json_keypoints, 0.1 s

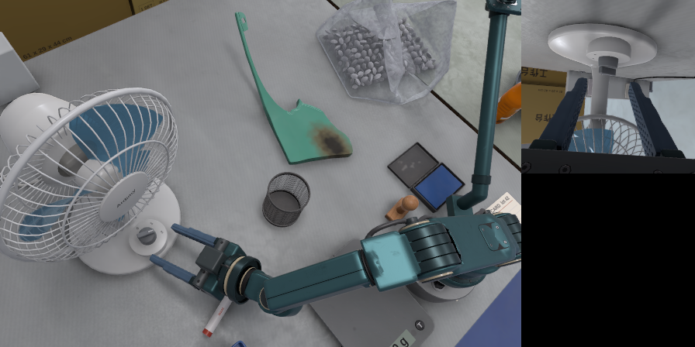R 518 49 88, 82 -33 -47, 38 93 0, 51. Camera 406 191 710, -5 -44 -90, -99 -11 10
{"arm": {"points": [419.6, 89.1, 144.7, 504.4, 16.4, 88.2, 531.2, 82.6, 88.5]}}

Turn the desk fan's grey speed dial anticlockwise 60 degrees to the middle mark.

{"arm": {"points": [425.8, 85.7, 139.7, 510.6, 13.0, 83.2, 537.5, 79.2, 83.5]}}
